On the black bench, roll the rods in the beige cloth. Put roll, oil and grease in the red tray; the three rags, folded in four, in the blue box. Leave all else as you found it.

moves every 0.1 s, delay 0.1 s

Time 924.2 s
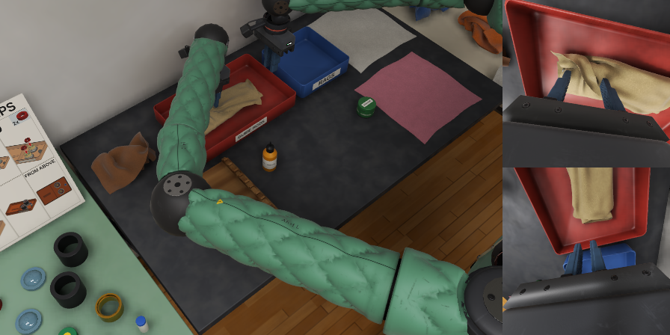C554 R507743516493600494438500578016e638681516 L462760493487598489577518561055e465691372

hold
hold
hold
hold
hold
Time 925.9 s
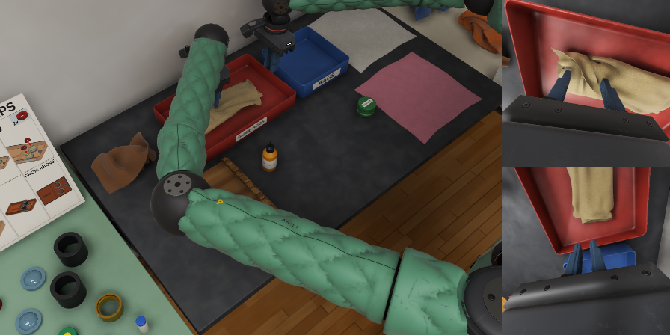C554 R507743516493600494438500578016e638680516 L462759493487598489577518561055e465691372

hold
hold
hold
hold
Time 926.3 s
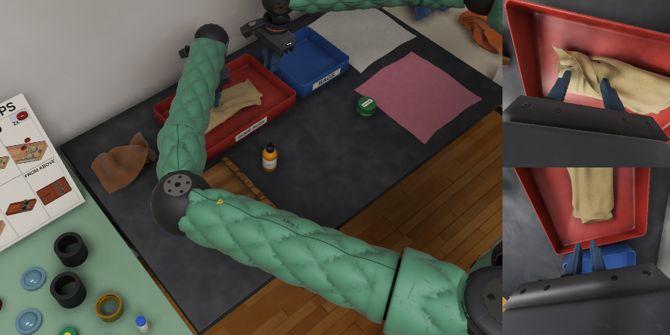C554 R507743516493600494438500578016e638680516 L462759493487598489577518561055e465691372

L502498499
hold
L503499498
L504499496
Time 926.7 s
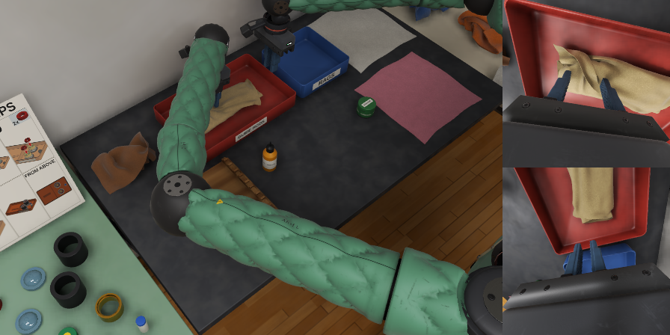C554 R507743516493600494438500578016e638680516 L462759492487598489577518561055e465691372

L504499495
L504499495e503501505
L504500496
L504500497
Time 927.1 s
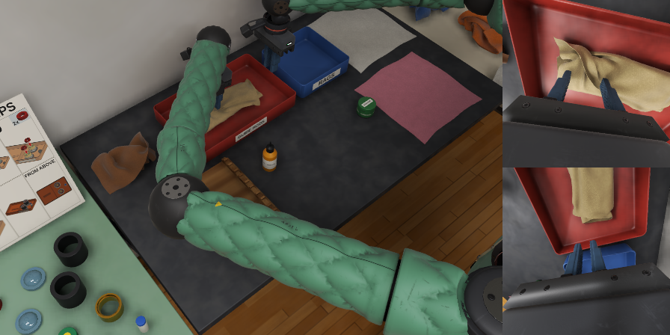C554 R507743516493600494438500578016e638680516 L463760491487598489577518561055e465691370

L503500498
L502499498
hold
hold
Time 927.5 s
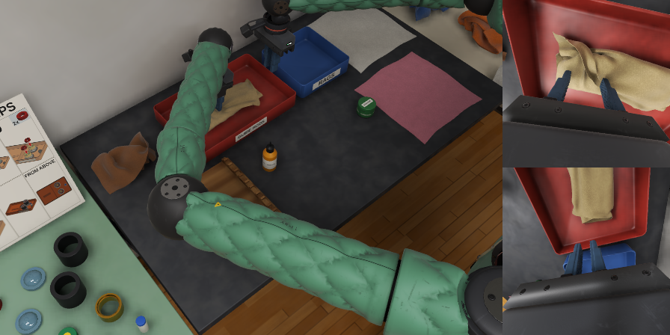C554 R507743516493600494438500578016e638680516 L464760490487598489577518561055e464691369

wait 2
L501496500
L501493500
L502487499501500500500
L502482499501500499500
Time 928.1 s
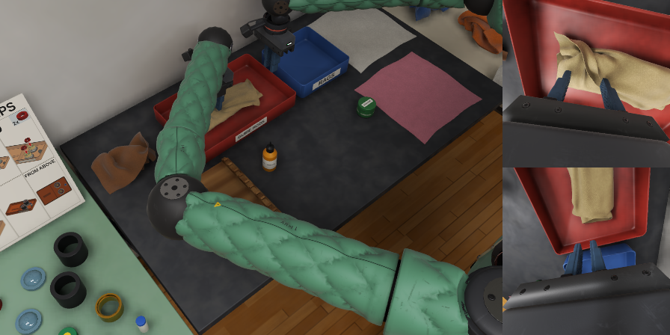C554 R507743516493600494438500578016e638680516 L464759490487598489577518561055e464691369

L503479500502500497500
L506477500504500495500
L508476499505500495500
L510476499505500495500
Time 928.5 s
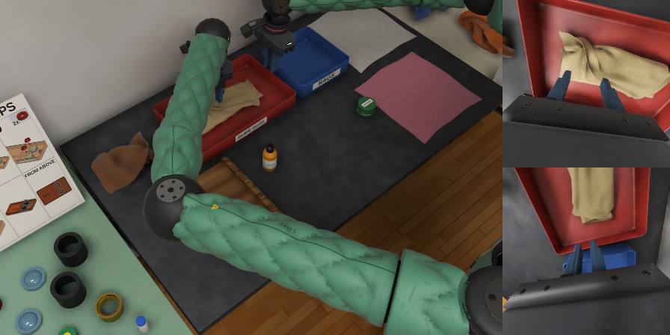C554 R507743516493600494438500578016e638680516 L466750490492599493578510562055e462688366

L510479499504500495500e500497500
L509483498503500496500e501499503
L507487499502499497500e502502504
L505492499501500498500
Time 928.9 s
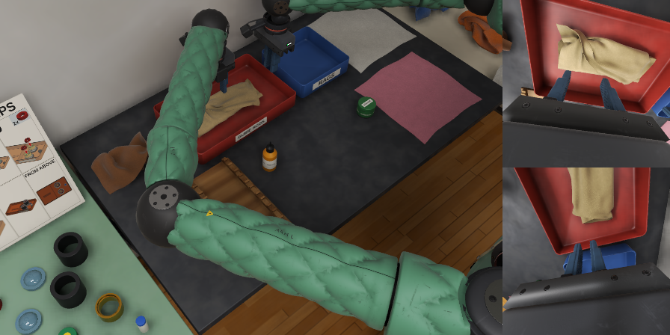C554 R507743516493600494438500578016e638681516 L469743490498600499578503562055e461686363

hold
L502497500
hold
hold
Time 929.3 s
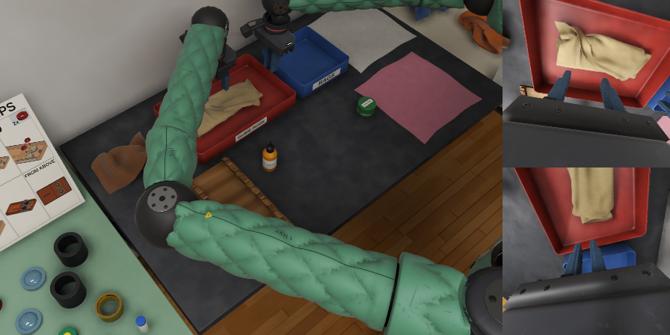C554 R507743516493600494438500578016e638681516 L470741490500600499578501562055e461686362

R504499499500502500540 L503498498500499500511
R508499498500504500540 L505499495
R514499497500507499540 L509499492
R520499496500512499533 L512499489
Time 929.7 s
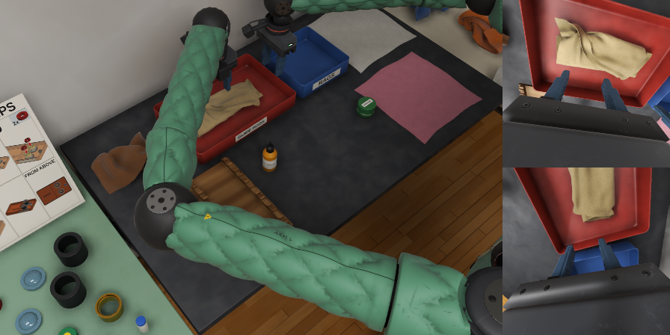C554 R509743516493600495441500581054e639681516 L471741488500600499578501563066e460686362

R525499494500515499500 L514500486
R529499494500517498500 L516501484
R529499493500517498500e515498504 L517501484
R529499494500517498500e515499503 L516501483
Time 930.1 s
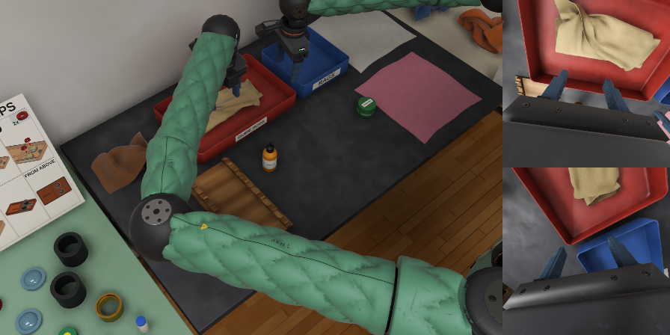C554 R521743513494600497465501594078e651680520 L478742481499600500578501563066e458688356

R529499494500517498500e515502504 L516500484
R529500493500518498500 L516500484
R529502494500518498500 L515503484
R527498494500517498500 L513500486
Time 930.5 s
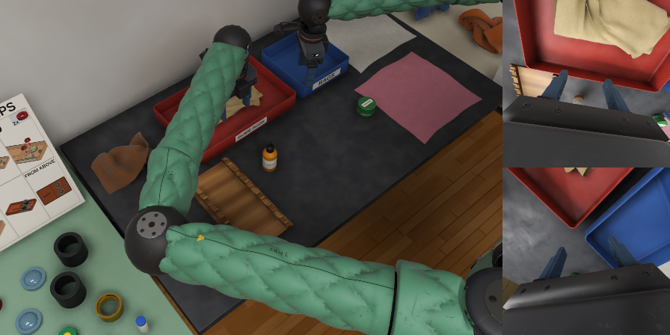C554 R532744510496600498487501599078e659679521 L483743475499600500578501563066e457689352

R528501492500517498500 L513504486
R528502493500518499500 L513504486e499503495
R526502493500517500500 L513504486
R526502493499517499500 L512504486
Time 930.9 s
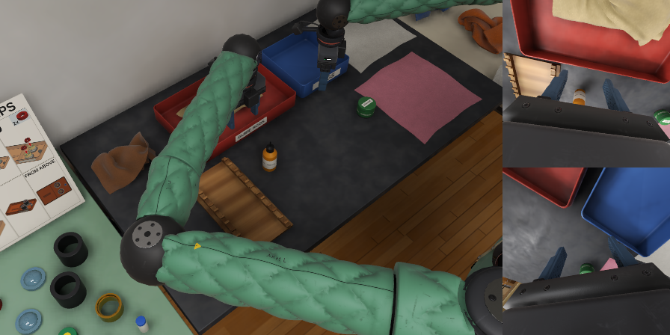C554 R543745508497600499514501599078e669679522 L489745469500600500578501563066e456689347

R528503493499518499500 L512504486
R527502492500517499500e518500501 L512503487
R527502492500517499500e516500500 L512503486e500507497
R527502492500518499500 L512504485e500502497
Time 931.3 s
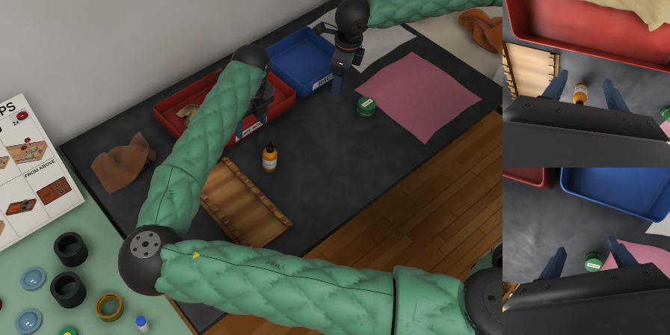C554 R555747505498600500540501592078e680679523 L494747463500600500578501563066e455691344

R526504491500518499500 L513505485
R526510490500517499500 L515512483
R524510489500517499500 L515512482
R523513489500517500500 L515514481
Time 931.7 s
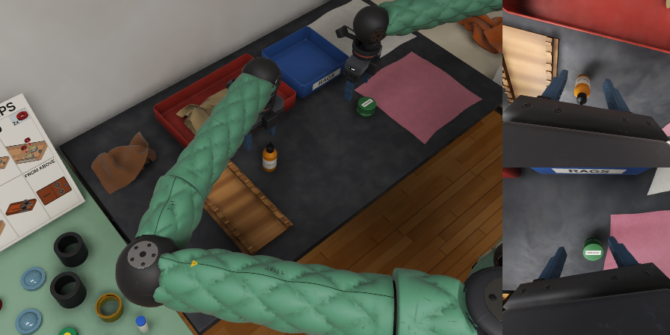C554 R566750501499600500563500577078e690681522 L500751457499600500578501563066e454692339

R519517490500514500500 L514515483
R516521492499511500500 L511514486
R509523495499506500500e500512499 L507513490
R503522498500502500500e496510500 L504511495
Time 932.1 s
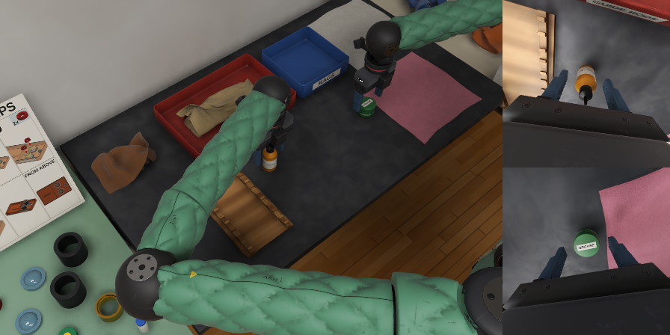C554 R574759497499600500577501563078e697685522 L505758450500600499578501563066e454696335

R500515499e493509500 L501506498
R500510499e494507500 L501503498
hold
L501499499
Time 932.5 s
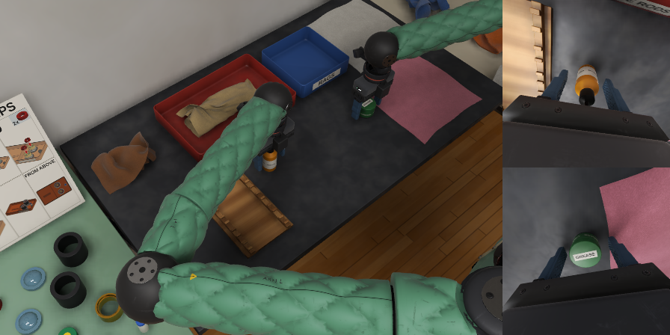C554 R574765497499600500578501563078e697688521 L506761449500600499578501563066e454698334

R501498499
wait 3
R500499499 L500499499
R499499498 L499499498
hold
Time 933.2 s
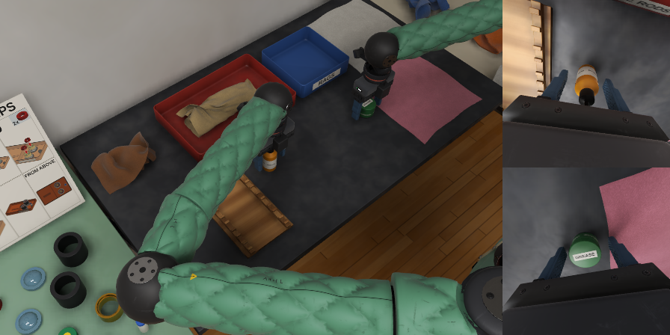C554 R574765497499600500578501563078e697688521 L506761449500600499578501563066e454698334

R500498499
hold
hold
R500499499500500500493 L501499500500500500493
hold
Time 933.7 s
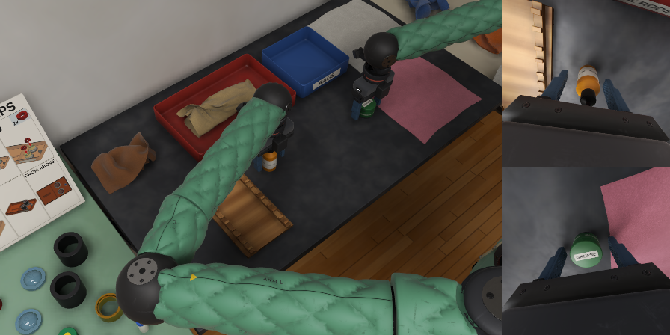C554 R574765497499600500578501563078e697688521 L505761449500600499578501563066e454698334

hold
R501498499 L500498498501500500493
R501498499500500500493
L500499499500500500493
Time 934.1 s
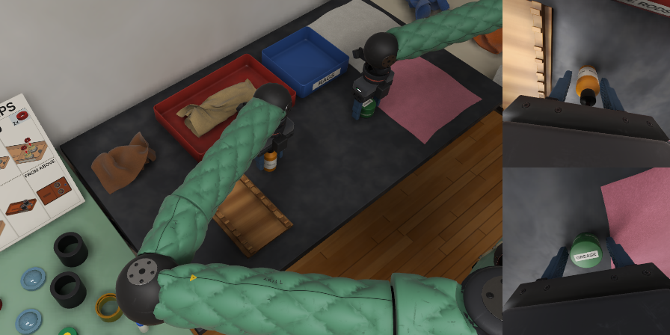C554 R574765497499600500578501563064e697688521 L505761449500600500578500563052e454698334

R500499499500500500493 L501499500
L501499499500500500493
R501499499500500500493
R501498499 L500498499500500500493
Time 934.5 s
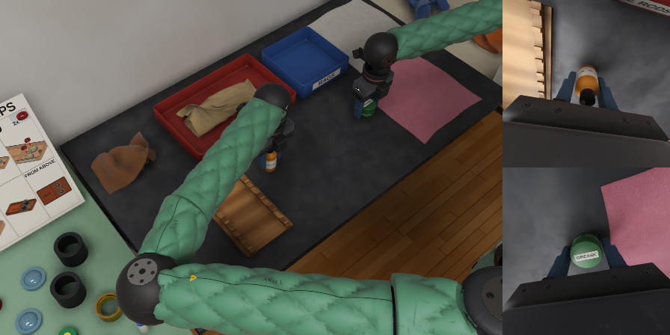C554 R574765497499600500578501563050e696688521 L505761449500600500578500563038e454698334

R500498499500500500493
L501498499500500500493
hold
hold
R501498499501500500493
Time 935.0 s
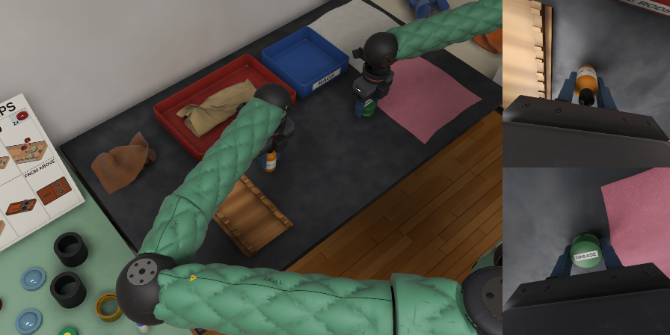C554 R574765497499600499578501563049e696688521 L505761449500600500578500563035e454698334

hold
hold
hold
R500496499 L500496500
R500492499 L500491500
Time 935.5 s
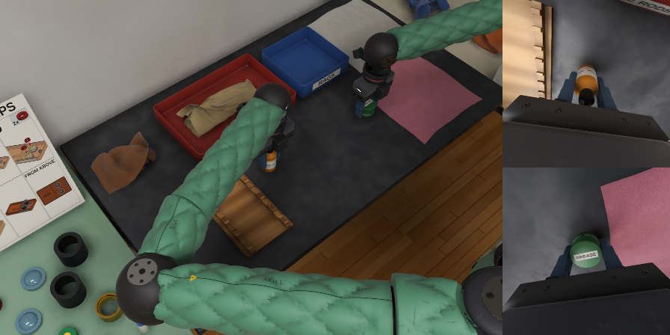C554 R574765497499600500578500563049e696688521 L505761449500600500578500563035e454698334

R499485499 L499484500
R498480499 L498478500
R491477499 L495474502e499488505
R484477499 L491475505
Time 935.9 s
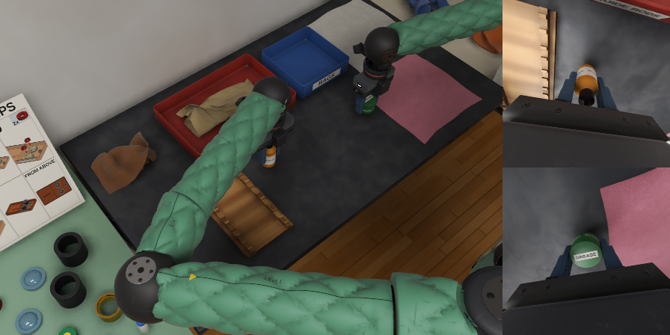C554 R573760497499600500578500563049e696686522 L505755449500600500578500563035e454696334

R477479500 L486479508
R474483500e469494502 L485484509
R472485499e469494502 L484486509
R472486499 L484487509e501497508
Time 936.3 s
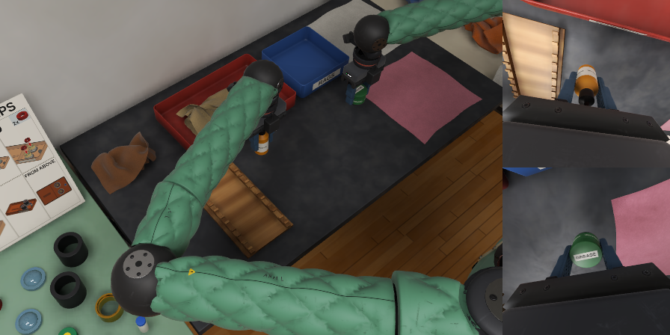C554 R564752497500600500578500563049e687682523 L499747453500600499578500563035e453691335

R472489499 L483491509e502497510
R471492500 L482493510e502497510
R470496500 L482498510
R470496501 L481497511
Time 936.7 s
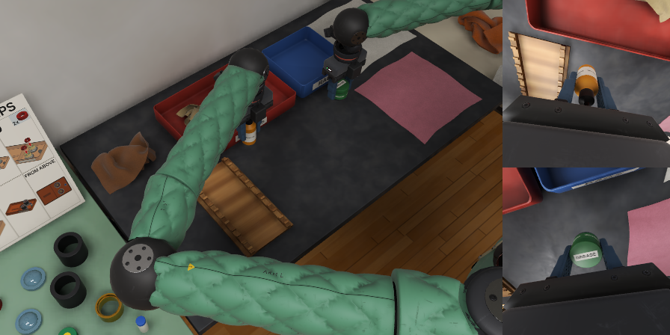C554 R551748497500600500578500563049e675680523 L491743458500600499578500563035e453689337

R470497501 L481498511
R470497500 L482498512
R471496500 L483498511
R471497500 L484499511
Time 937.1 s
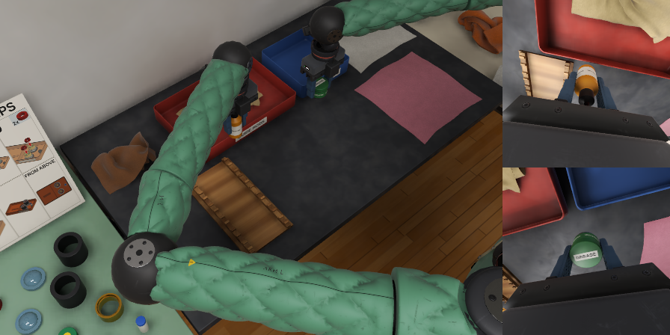C554 R537747498500600500578500563049e662680521 L483743463500600499578500563035e454689339

R471498500 L486502509
R470498500 L489505508
R471498500 L491507507
R472499500e466504490 L493508506e503504511
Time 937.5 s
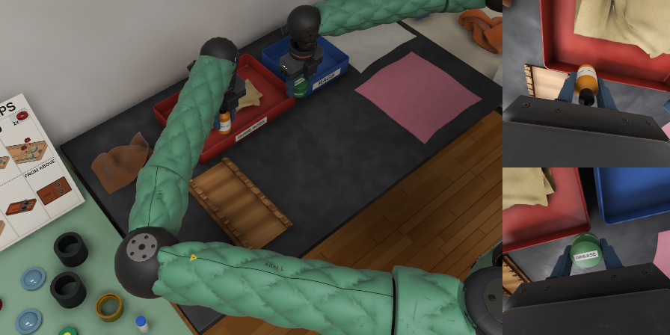C554 R523746498500600500578500563049e649681519 L476745467500600499578500563035e455689342

R473502500e468504490 L495514505e503505510
R476504499 L497520504
R483506499 L499522502
R490507500 L500520501
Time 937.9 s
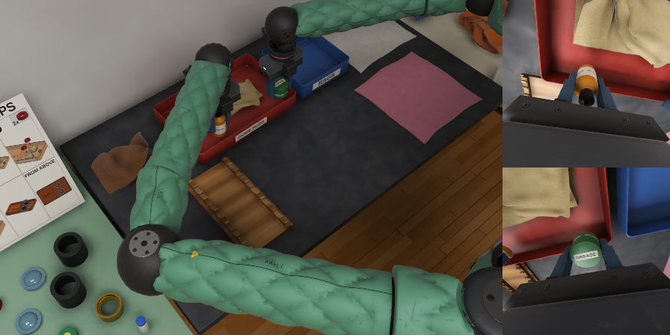C554 R511748498500600500578500563049e637681516 L473752470500600500578500563035e455691344

R496505500 L502514500
R499502500 L502509499
R500499500
hold
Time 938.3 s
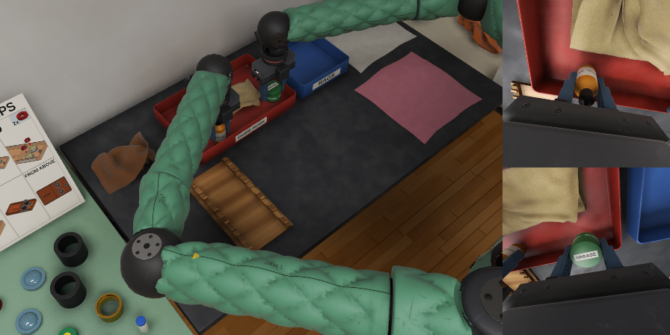C554 R508751499500600500578500563049e634683514 L473759470500600500578500563035e456695344

hold
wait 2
L502498500
R503498501 L503498501
hold
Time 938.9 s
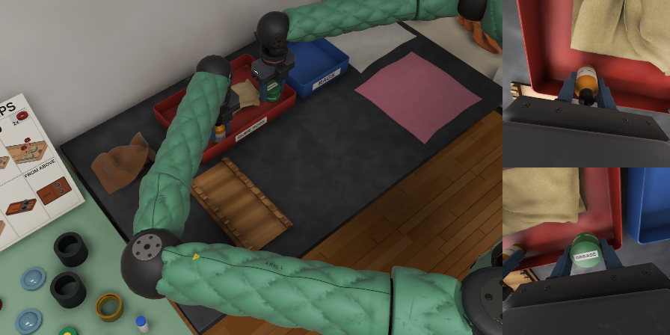C554 R508751499500600500578500563049e634683514 L473760470500600500578500563035e456695344

hold
hold
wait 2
L502499499
L502500499
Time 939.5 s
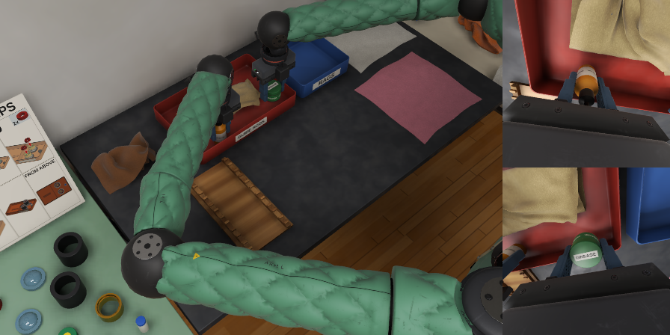C554 R508751499500600500578500563049e634683514 L473760470500600500578500563035e456695344

hold
L501499500
hold
hold
hold
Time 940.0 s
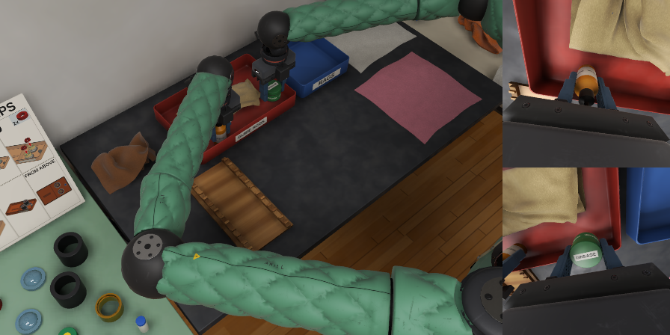C554 R508751499500600500578500563049e634683514 L473760470500600500578500563035e456695344

R501499500 L502498500500500500523
R501501500
R502505500
R502509500
R501511501
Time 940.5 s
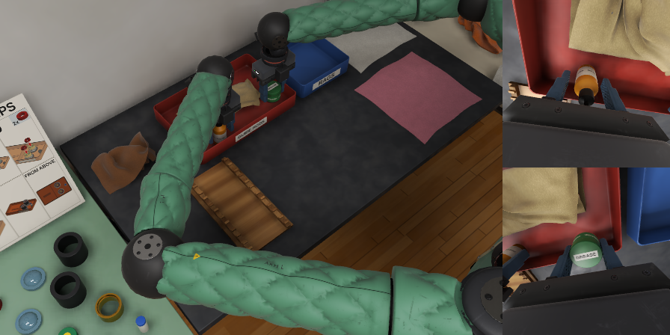C554 R508752499500600500578500563049e634684514 L473760470500600500578500563058e456695345

R501512501
R502512500
R502512500e492510496
R501508500e491508496
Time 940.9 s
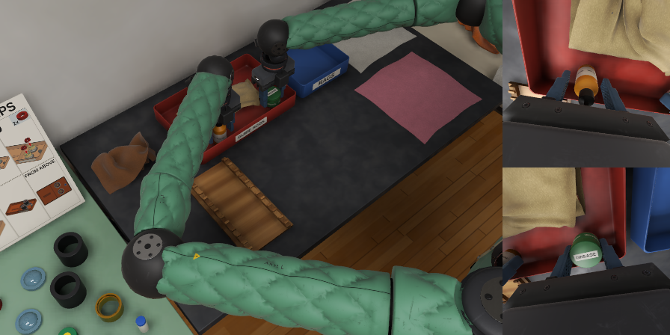C554 R508758499500600500578500563049e634688514 L473760470500600500578500563058e456695345

R501505500e494506497
R502505499
R501503500
R501504500
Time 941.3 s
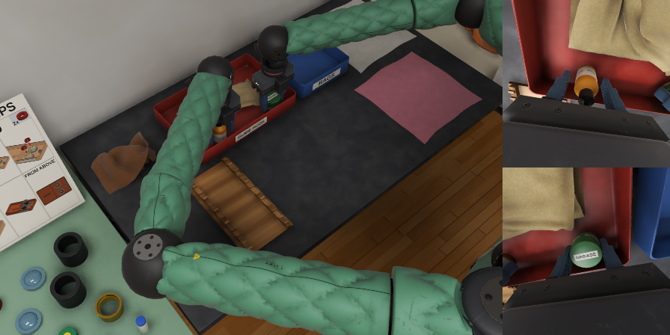C554 R508762499499600500578500563049e633689514 L473760470500600500578500563058e456696345

R502503500
R502501499
R501500499
hold
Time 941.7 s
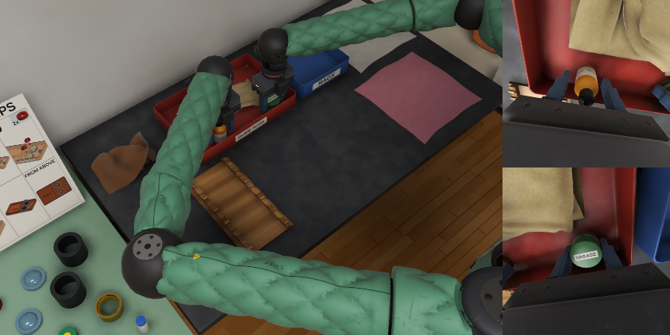C554 R508764500499600500578500563049e633690514 L473760470500600500578500563058e456695344

hold
hold
R502499500500500500517
hold
hold
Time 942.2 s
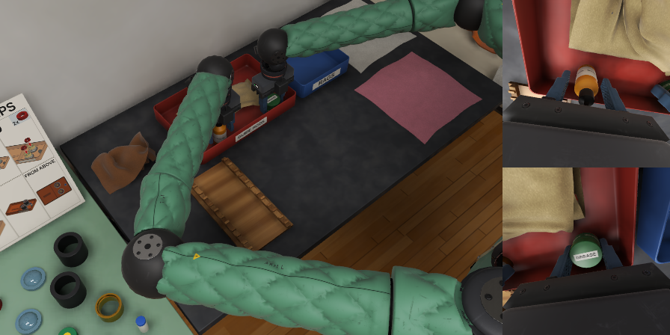C554 R508764500500600500578500563052e633690514 L473760470500600500578500563058e456695345

hold
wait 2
R501496500 L501496500
R501494500 L501492500
R502491499 L501485499
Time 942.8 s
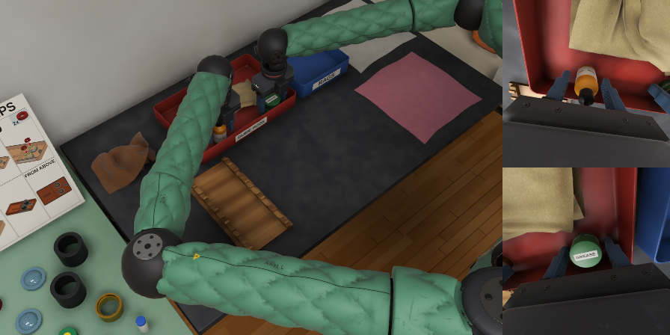C554 R508764500500600500578500563066e633690514 L473760470500600500578500563058e456695345

R502487499 L501479499
R501483500 L502475500
R501481500 L502472500e501490508
R503479500 L501470499e501489508
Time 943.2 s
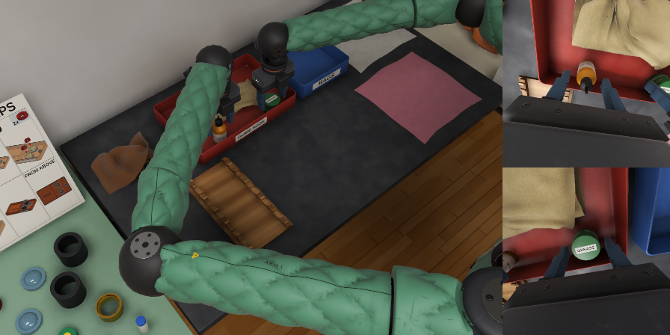C554 R508758500500600500578500563066e634688514 L473751470500600500578500563058e455693344

R504478500 L499468499500501500500e501490507
R508479500500498500500 L494473495500506500500e500493503
R513481500500495500500 L488479490500511500500e499495498
R516485500500493500500 L484487487500514500500e498495493
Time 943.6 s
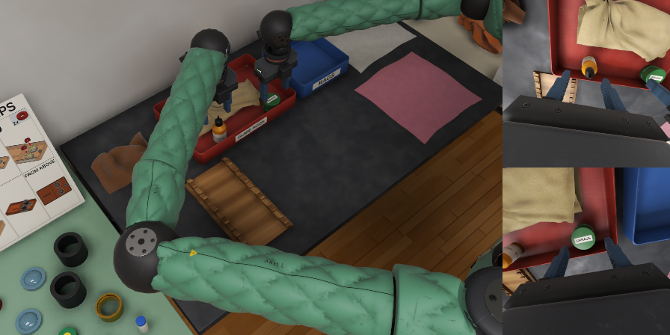C554 R510750500500600500576500565066e635683515 L471740468500600500581500558058e455687343

R517488501500492500500 L482492486500516500500e498497492
R519490501499492500500 L481496485500517500500
R518490501499492500500e510498503 L481495486500518500500
R518491501500491500500 L481496486500517501500
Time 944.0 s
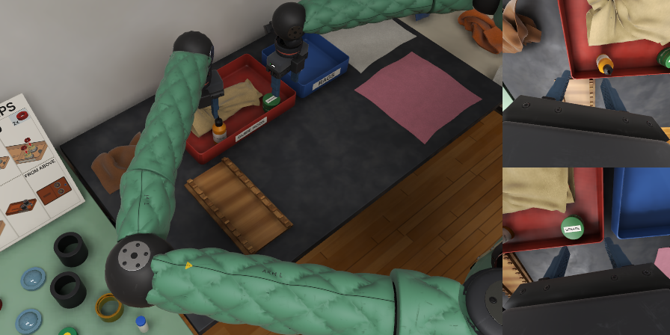C554 R517745500499600500568501573066e643681517 L462737462500600500593500536058e453684336

R518492501500491500500 L480498485500517501500
R518494501500491500500 L479501485500516500500
R518495501500490500500 L478501485500516500500
R518496501500490500500 L478502485500517500500
